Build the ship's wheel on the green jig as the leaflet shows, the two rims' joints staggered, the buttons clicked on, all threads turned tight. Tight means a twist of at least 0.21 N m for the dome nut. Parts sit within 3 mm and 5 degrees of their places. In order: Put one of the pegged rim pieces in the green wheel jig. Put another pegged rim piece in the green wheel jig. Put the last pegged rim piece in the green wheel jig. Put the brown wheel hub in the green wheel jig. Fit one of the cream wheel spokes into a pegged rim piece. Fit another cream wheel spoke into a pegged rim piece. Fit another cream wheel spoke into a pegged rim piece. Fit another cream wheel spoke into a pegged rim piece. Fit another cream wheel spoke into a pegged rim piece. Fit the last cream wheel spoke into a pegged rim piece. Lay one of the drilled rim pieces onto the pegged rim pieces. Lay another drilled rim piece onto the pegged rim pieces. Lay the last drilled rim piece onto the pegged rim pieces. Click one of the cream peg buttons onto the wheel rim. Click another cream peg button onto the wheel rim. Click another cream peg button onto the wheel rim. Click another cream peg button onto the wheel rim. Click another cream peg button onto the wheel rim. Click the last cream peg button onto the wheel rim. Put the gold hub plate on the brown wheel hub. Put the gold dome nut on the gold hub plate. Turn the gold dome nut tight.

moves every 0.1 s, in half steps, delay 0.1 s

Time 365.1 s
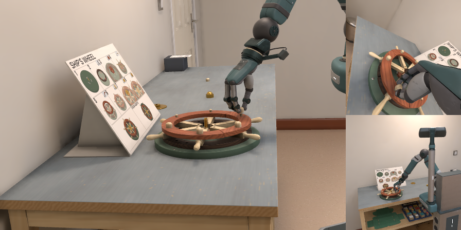C515 R541583577500600500412500453010t515532624i524558626m506556626e616465622

R500510502
R500506500
R500504500
R500504500
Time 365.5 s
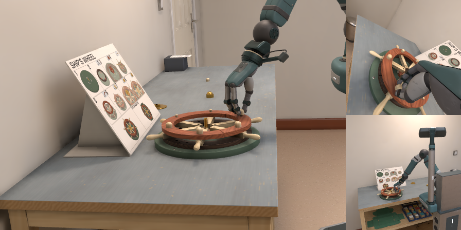C515 R541585577500600500412500453010t515532624i524558626m506556626e615466621

hold
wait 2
Rt500505499i499496499m500498499
Rt500499500i500499500m500499500
Rt500498500i500502500m500502500
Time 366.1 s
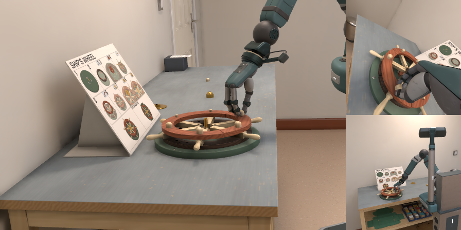C515 R541586577500600500412500453010t515532624i524559626m506556626e615466621

Rt500496500i500504500m500505500
Rt500495500i500508500m500511500
Rm500509500
Rt501500500i500503500m500505500
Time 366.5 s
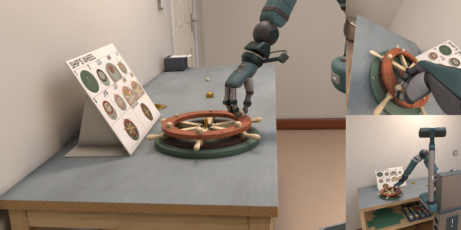C515 R541586577500600500412500453019t514528624i524563626m506561626e615466621

hold
R498492500i500499499
R498480499
R490476494
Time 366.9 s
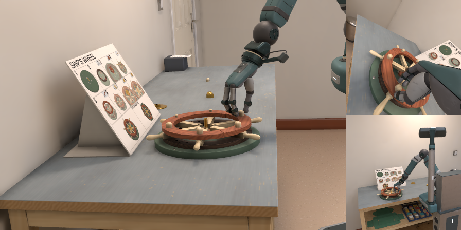C515 R541585577500600500412500453023t515528624i524566626m506566626e615466621

R480486486
R478500485
R487510491
R498512499
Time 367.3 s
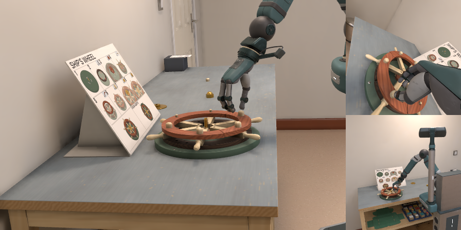C515 R537582575500600500412500453023t515528624i524565625m506566626e615466621

R502516501
R500522500
R500524500
R500528502t501502500
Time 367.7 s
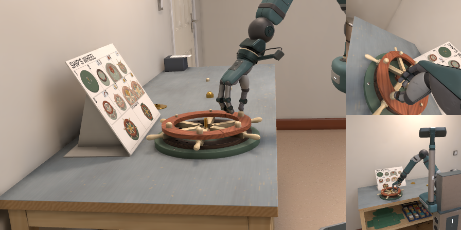C515 R537583574500600500412500453024t515527624i524565625m506566626e614467620

hold
R500528500500500500500
hold
Rt501502501
